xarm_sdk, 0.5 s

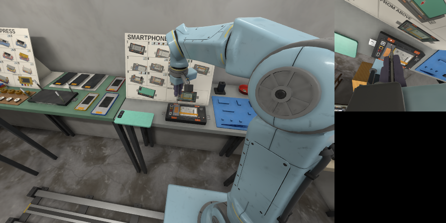R 447 214 101, 1 0 -100, 63 -78 1, 7. Base. Head 8 46. Camera 19 196 425, 69 10 -72, 14 -99 0
arm.set_servo_cartesian([446.7, 213.8, 101.2, 179.7, -0.3, 38.8])
arm.set_gripper_position(82)
base.move(0.0, 0.0, 0.0)
head.move(8.1, 46.0)

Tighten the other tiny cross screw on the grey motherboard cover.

arm.set_servo_cartesian([447.5, 213.8, 93.9, 179.7, -0.4, 29.7])
arm.set_gripper_position(6)
base.move(0.0, -0.1, 0.0)
